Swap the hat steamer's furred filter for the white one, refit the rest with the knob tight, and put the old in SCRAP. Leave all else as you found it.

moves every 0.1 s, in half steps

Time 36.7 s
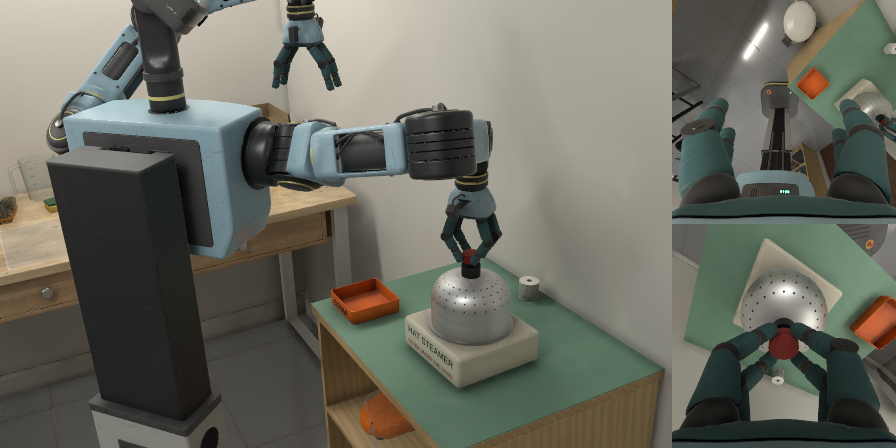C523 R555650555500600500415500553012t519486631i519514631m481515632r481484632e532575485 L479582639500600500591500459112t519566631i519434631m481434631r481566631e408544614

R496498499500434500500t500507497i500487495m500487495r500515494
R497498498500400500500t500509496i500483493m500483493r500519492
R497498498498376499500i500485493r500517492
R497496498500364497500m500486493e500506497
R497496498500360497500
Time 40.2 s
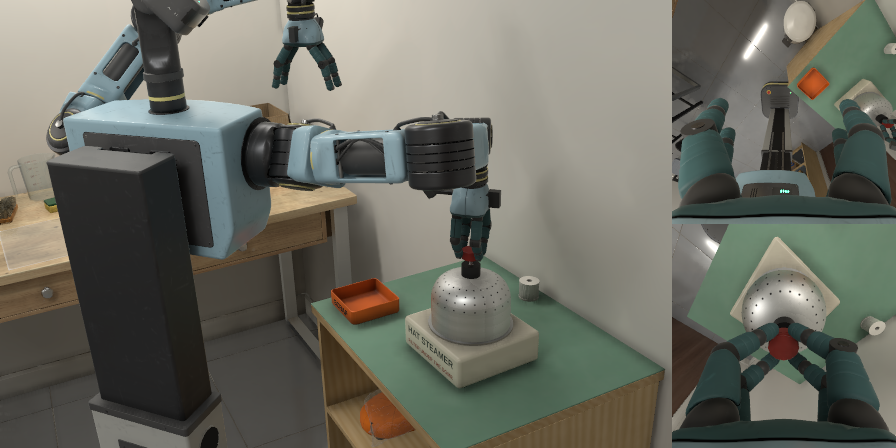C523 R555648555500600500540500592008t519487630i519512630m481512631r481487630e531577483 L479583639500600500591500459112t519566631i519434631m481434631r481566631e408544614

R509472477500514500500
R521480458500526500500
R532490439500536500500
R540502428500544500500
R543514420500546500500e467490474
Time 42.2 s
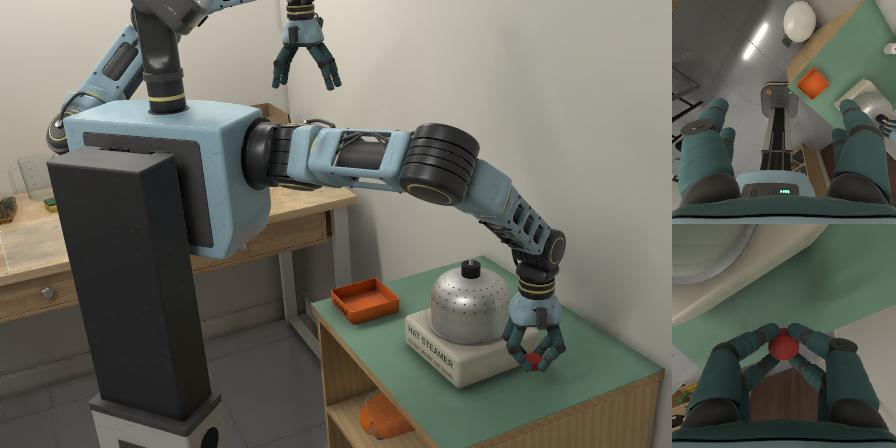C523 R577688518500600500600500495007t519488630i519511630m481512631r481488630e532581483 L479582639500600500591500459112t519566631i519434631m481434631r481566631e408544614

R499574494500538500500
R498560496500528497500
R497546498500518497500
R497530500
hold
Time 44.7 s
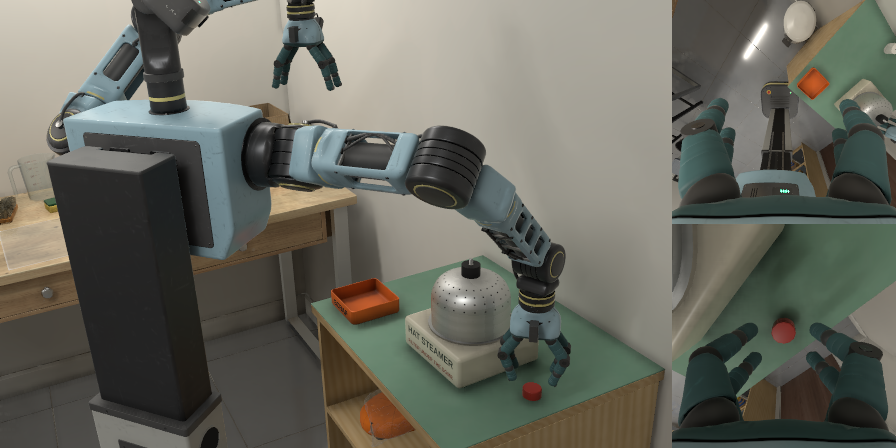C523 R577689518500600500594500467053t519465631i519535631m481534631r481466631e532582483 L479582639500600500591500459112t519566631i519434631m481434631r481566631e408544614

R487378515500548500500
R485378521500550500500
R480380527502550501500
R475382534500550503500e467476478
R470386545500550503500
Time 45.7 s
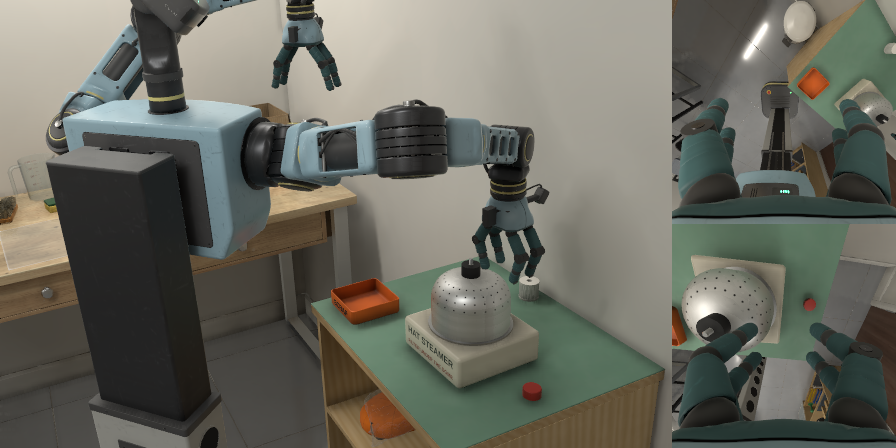C523 R566646536501600500551499414053t519465631i519535631m481534631r481466631e522570476 L479582639500600500591500459112t519566631i519434631m481434631r481566631e408544614

R439466597502548501500
R442492594502546501500
R449516579502542501500
R463532554502534501500
R478532531502524501500
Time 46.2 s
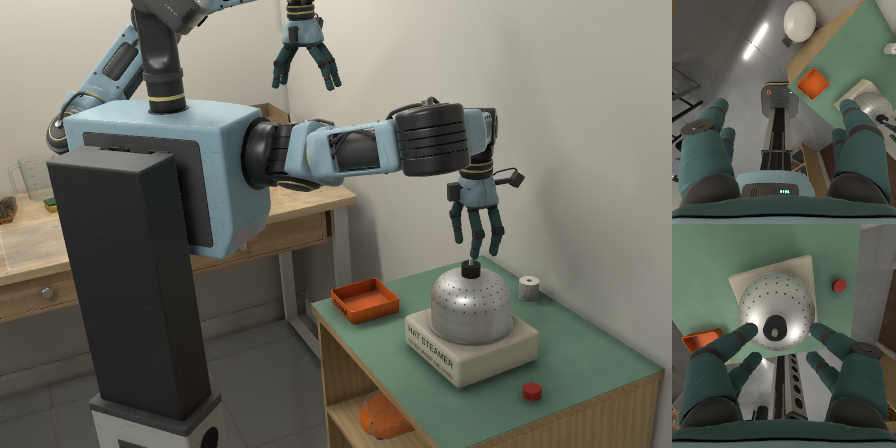C523 R556644553501600500523499403053t519465631i519535631m481534631r481466631e530572483 L479583640500600500591500459112t519566631i519434631m481434631r481566631e408544614

hold
R492508504
R494502501
hold
hold
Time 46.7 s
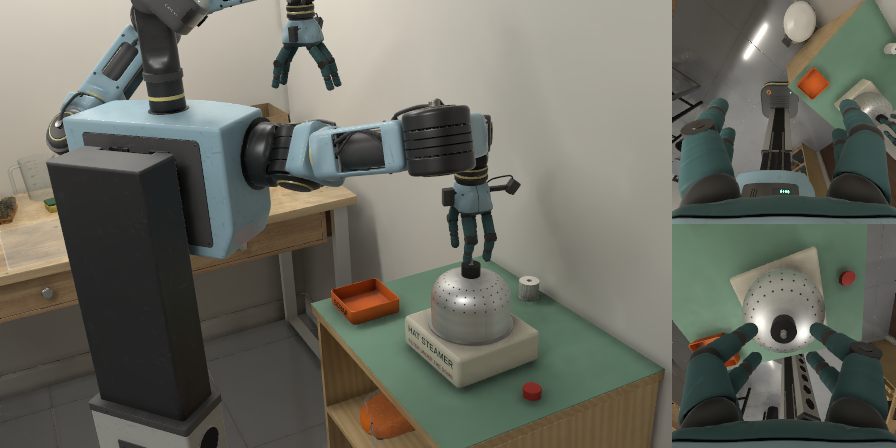C523 R555647555500600500517500402053t519465631i519535631m481534631r481466631e531573484 L479582639500600500591500459112t519566631i519434631m481434631r481566631e408544614

hold
hold
R498516499t500512500i500488500m500488500r500512500e504508501
R498534499e510514507
R498548499t500512500i500488500m500488500r500512500
R498550499t500512500i500488500m500488500r500512500
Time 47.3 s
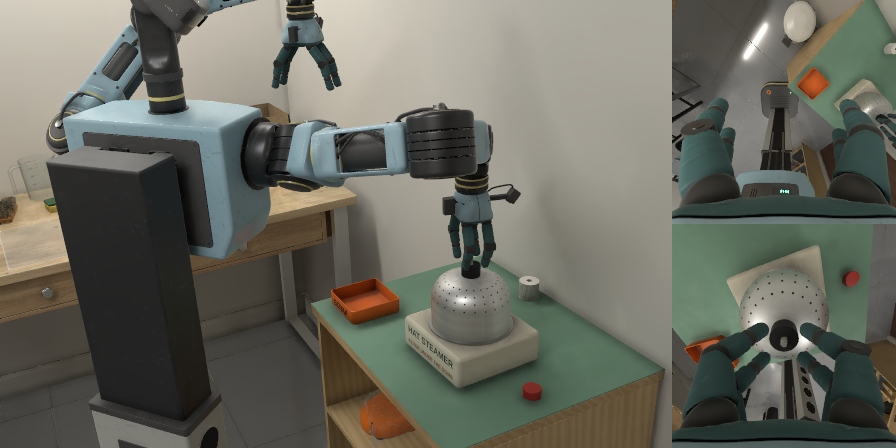C523 R555653555500600500517500402028t519478631i519523631m481522631r481477631e532575485 L479582639500600500591500459112t519566631i519434631m481434631r481566631e408544614

R498538499t500512500i500488500m500488500r500512500
R498524499t500502499i500498499m500497499r500502499
Rt500505498i500492497m500491497r500508497
Rt500508496i500486494m500485493r500515494
R498502499t500512495i500482493m500481492r500519492
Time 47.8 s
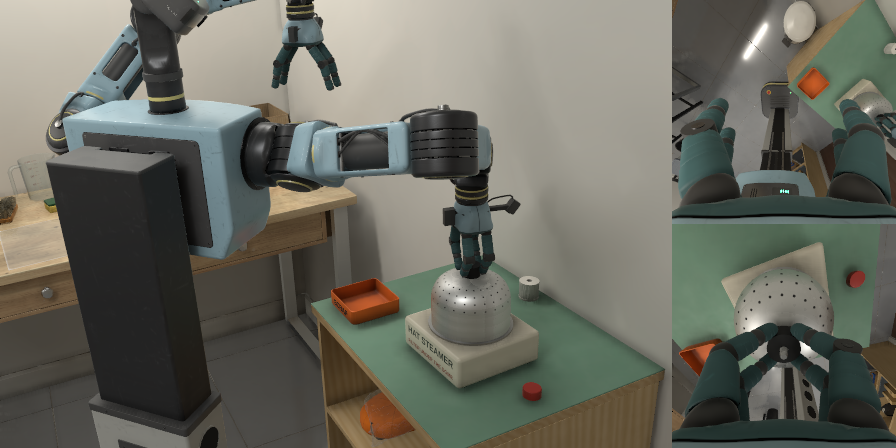C523 R555657555500600500518500402011t519487630i519514630m481513630r481486630e533575486 L479582639500600500591500459112t519566631i519434631m481434631r481566631e408544614

Rm500484493r500517493
Rt499510496m500484493
hold
R498492499
R498480499r500516493
R496456499
R496428499
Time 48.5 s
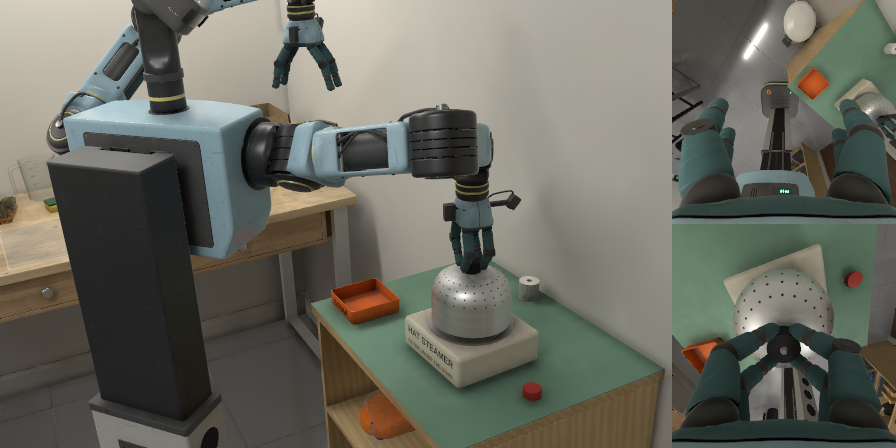C523 R555653555500600500518500402009t519488629i519513630m481513630r481487630e533575486 L479583639500600500591500459112t519566631i519434631m481434631r481566631e408544614

R496404499
R496392499
R500380497500504500500
R505372496500510500500e496504495
R520368497500518500500
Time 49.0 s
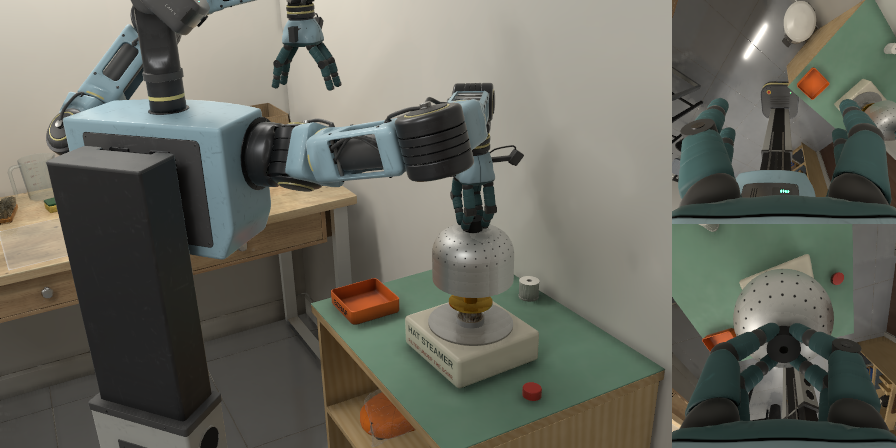C523 R556631555501600500514500401009t519488629i519513630m481513630r481487630e529573483 L479582639500600500591500459112t519566631i519434631m481434631r481566631e408544614

R538372496499522502500
R563392492499524502500
R589420491499524502500
R607458489500524500500
R620496489500524500500
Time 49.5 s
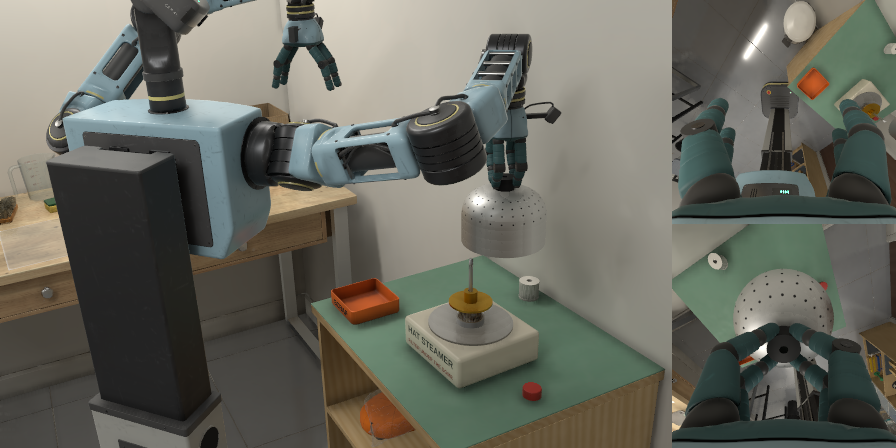C523 R572613554500600500498500400009t519488629i519513630m481513630r481487630e534575488 L479582639500600500591500459112t519566631i519434631m481434631r481566631e408544614

R621532487500526500500
R617560486500526497500
R605584488500526497500
R595600488500524497500
R581612490500524497500
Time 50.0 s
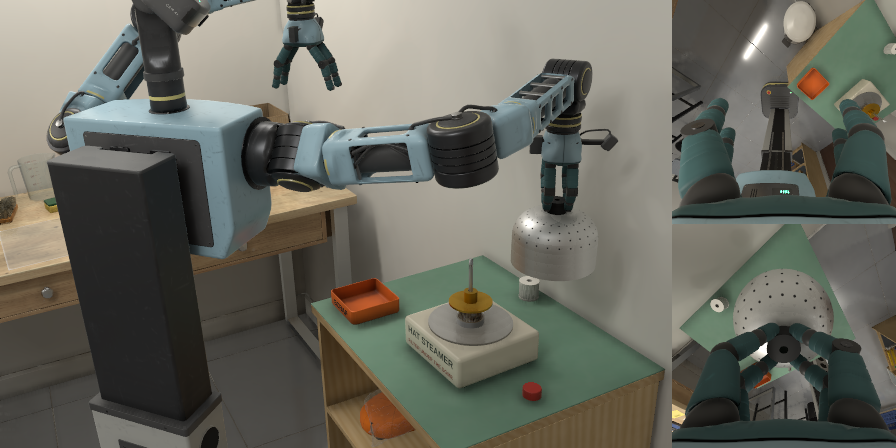C523 R595628552499600501481500402009t519488629i519513630m481513630r481487630e541580496 L479582639500600500591500459112t519566631i519434631m481434631r481566631e408543614

R571620490500526497500
R560626492498526496500
R550632492498526496500
R539634494500524497500
R528638493500524497500
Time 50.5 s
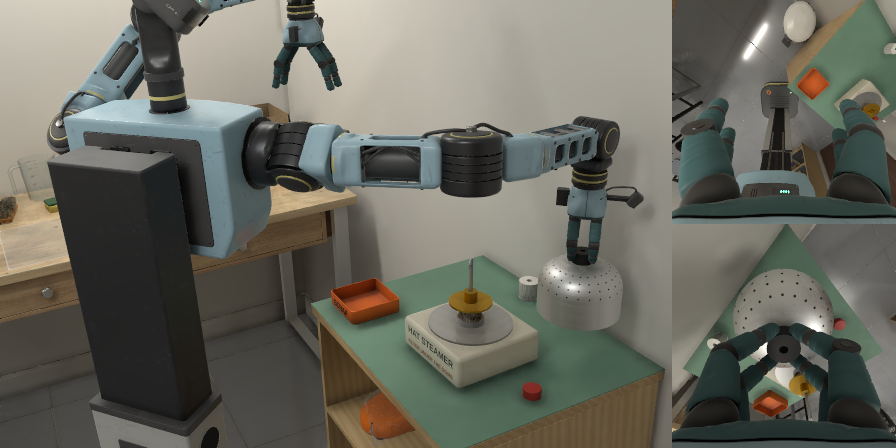C523 R606654551499600500464500407009t519488629i519513630m481513630r481487630e545588504 L479582639500600500591500459112t519566631i519434631m481434631r481566631e408543614

R518630496500524497500
R510614497500520497500
R502590497500516497500
R498564496
R497540498t499508497i501485493m501484493
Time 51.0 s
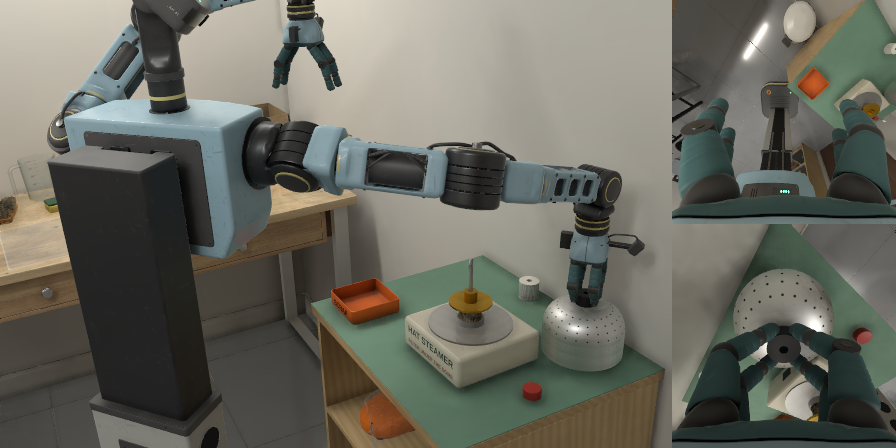C523 R609674550499600500453500412009t519488629i519513630m481513630r481487630e547596510 L479582639500600500591500459112t519566631i519434631m481434631r481566631e408543614

R497520498
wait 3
R496498499t499506498i501489496m501488496r501513495
R496500499t500502500i500496499m500496499r500504499
R497498498t500499500i500501500m500501500r500499500
R497494498t500497500i500503500m500503500r500497500
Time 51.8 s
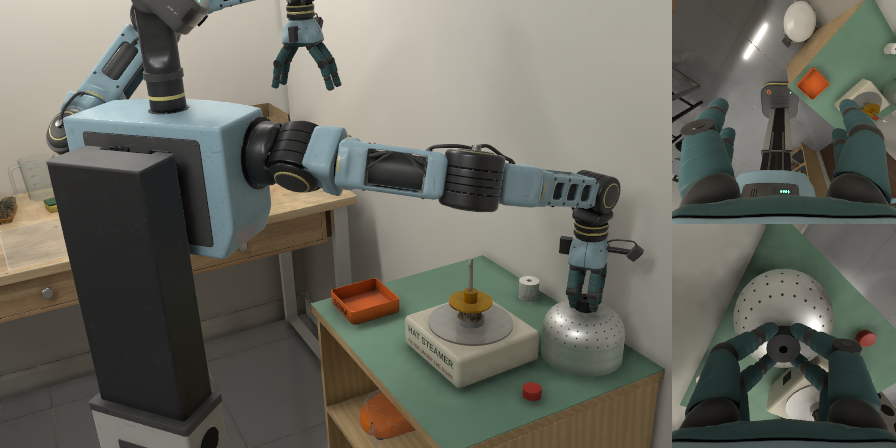C523 R609676550500600500453500412012t520486630i519515630m481514630r481485630e547597510 L479582639500600500591500459112t519566631i519434631m481434631r481566631e408543614

R497476498t500495500i500505500m500505500r500496500
R496450499t499481500i500519500m500519500r500482500
R482418501t499467499i500533499m500533499r500468499
R466394502t499475501i500524501m500526500r500474500
R438386504500502500500t500488500i500513500m500514500r500486500
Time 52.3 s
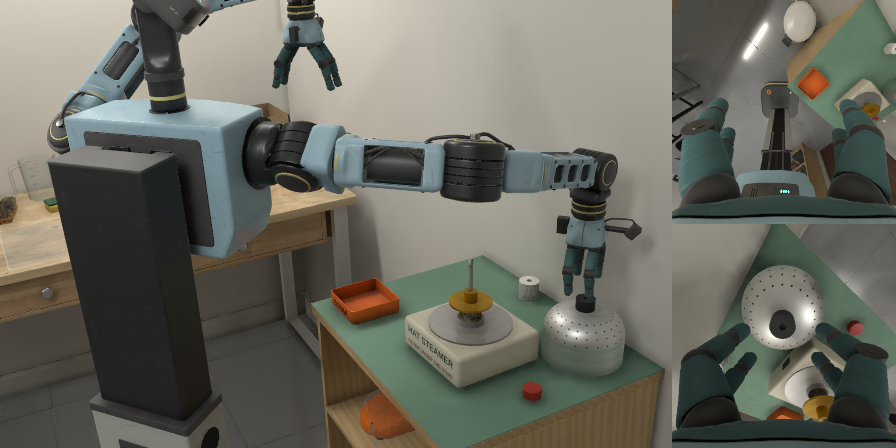C523 R606663551500600500453500412070t519456631i519542631m481542631r481457631e546592506 L479582639500600500591500459112t519566631i519434631m481434631r481566631e408543614

R412392508m500503500r500497500e473434438
R391406510t500502500
R377422512500502503500
R367438512500502503500
R361450514500502503500
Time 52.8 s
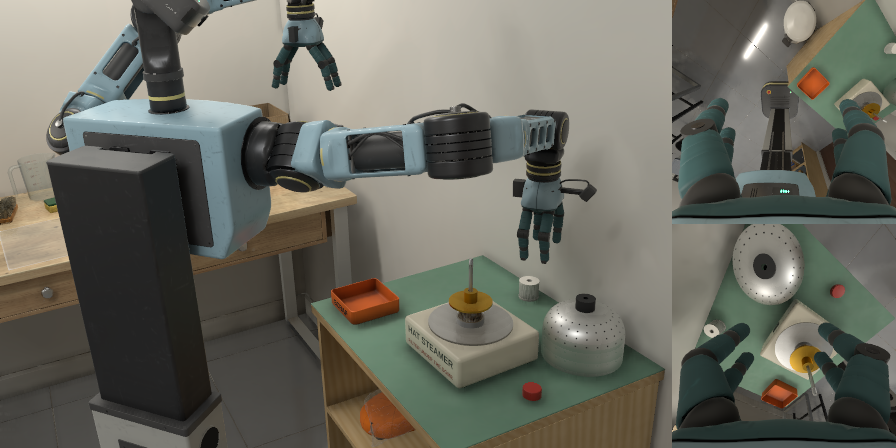C523 R584646553501600500452501412070t519457631i519543631m481544631r481456631e539578494 L479582639500600500591500459112t519566631i519434631m481434631r481566631e408544614

R357464517500502503500
R355476515
R359492516500502503500
R371506514
R400522511
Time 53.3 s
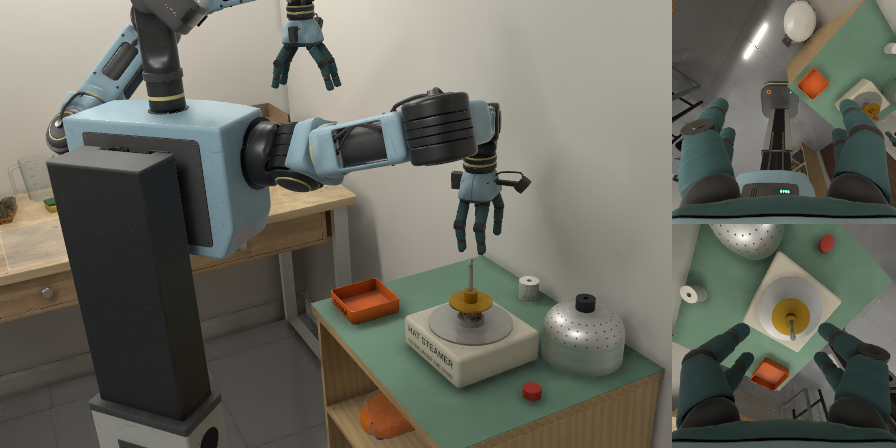C523 R557643557502600500451501413070t519457631i519543631m481544631r481456631e532570487 L479582639500600500591500459112t519566631i519434631m481434631r481566631e408544614

R431532506
R463526503
R482514501
hold
R494500498
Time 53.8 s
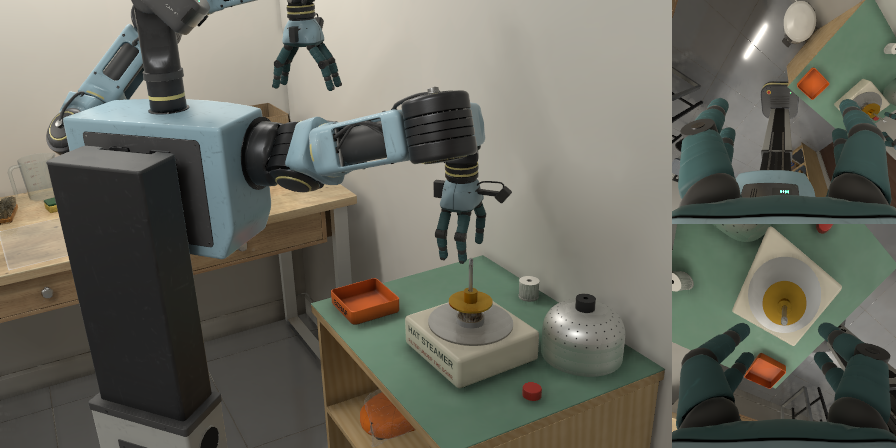C523 R551647558500600500451500413070t519457631i519543631m481544631r481456631e532569487 L479583639500600500591500459112t519566631i519434631m481434631r481566631e408544614

hold
hold
R498526499500502500500t500513500i500487500m500487500r500513500
R498556499
R498586499t500512500i500487500m500488500r500512500
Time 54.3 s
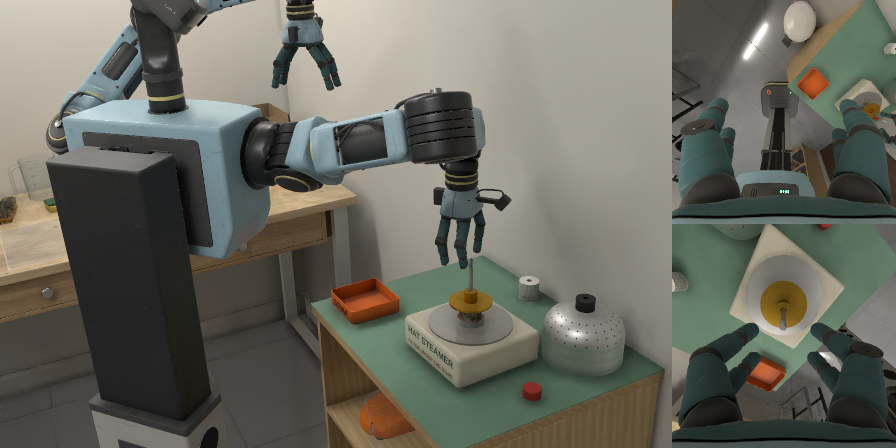C523 R551652557500600500450500413049t519468631i519534631m481534631r481466631e532570487 L479582639500600500591500459112t519566631i519434631m481434631r481566631e408544614

R497596498t500512500i500488500m500488500r500512500
R497594498500500500500t500512500i500488500m500488500r500512500
R495582496t500512500i500488500m500488500r500512500
R497560498t500512500i500488500m500488500r500512500
R496538499t500505500i500489500m500488500r500512500
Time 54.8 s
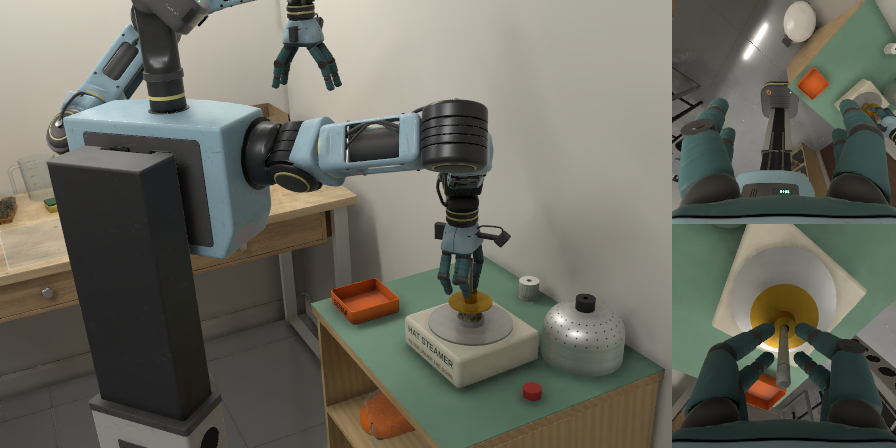C523 R551669557500600500450500413021t519482632i519520631m481517631r481482631e537574492 L479582639500600500591500459112t519566631i519434631m481434631r481566631e408544614

R497520498t500501500i500499500m500499500r500501500
R497512498t500507497i500490496m500495497r500506497
Rt500509496i500489495m500495496r500505496
Rt500512496i500485495m500490496r500510496
Rt500513496i500485495m500492497r500508497
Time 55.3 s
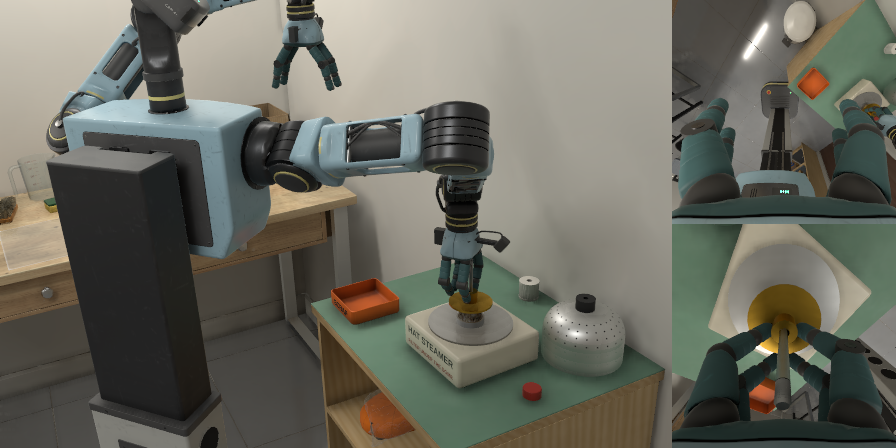C523 R551671557500600500450500413020t519483631i519519631m481508627r481492628e538576493 L479583639500600500591500459112t519566631i519434631m481434631r481566631e408544614

Ri500483494m500493498r500507498
R497492498t500514496i500482494m500495498r500505498
R497478498t500514495i500480493m500494498r500506498e494500491
R497458498t500515494i500479492m500493497r500507497
R497434498t500516494i500478491m500492496r500508496 L495498496
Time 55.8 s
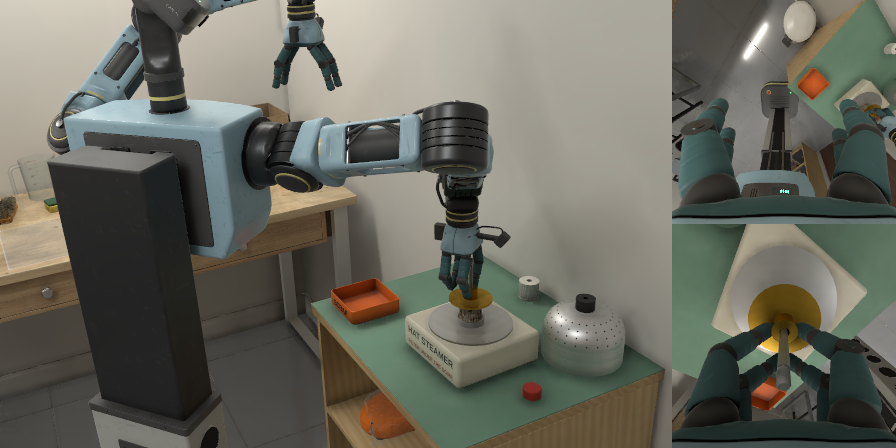C523 R551667557500600500450500413019t519483631i519519631m481506627r481494627e537575492 L479583640500600500591500459112t519566631i519434631m481434631r481566631e408544614

R497420498t500517493i500477490m500491495r500509495
R495412496i500475489m500490495r500510495
R497410498
R497410498
R497412500
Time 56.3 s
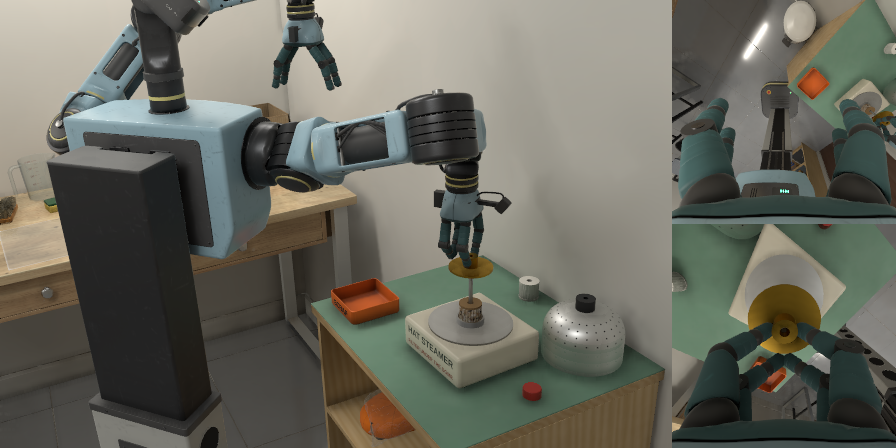C523 R551650557500600500450500413019t519483631i519519631m481506627r481494627e533570487 L479582639500600500591500459112t519566631i519434631m481434631r481566631e408544614

R496414505
R498428523
R502448551
R505480581
R509512606
